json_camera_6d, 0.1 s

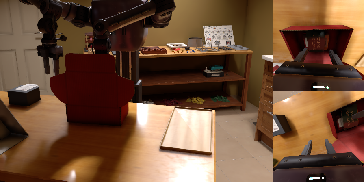R -387 -87 1320, 1 95 31, 89 14 -43, 44. L -165 -3 1323, -5 99 11, 96 8 -27, 75. Base. Camera 1445, 0 -95 -31
{"right": {"position": [-0.387, -0.087, 1.320], "rotation": [0.454, -0.282, 0.845, 0.891, 0.136, -0.433], "gripper": 0.044}, "left": {"position": [-0.165, -0.003, 1.323], "rotation": [0.281, -0.091, 0.955, 0.958, 0.080, -0.274], "gripper": 0.075}, "base": [0.000, 0.000, 0.000]}

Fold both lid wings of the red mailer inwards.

{"right": {"position": [-0.377, -0.100, 1.304], "rotation": [0.009, -0.294, 0.956, 1.000, -0.022, -0.017], "gripper": 0.044}, "left": {"position": [-0.129, -0.043, 1.295], "rotation": [0.547, -0.160, 0.822, 0.837, 0.148, -0.527], "gripper": 0.044}, "base": [0.000, 0.000, 0.000]}
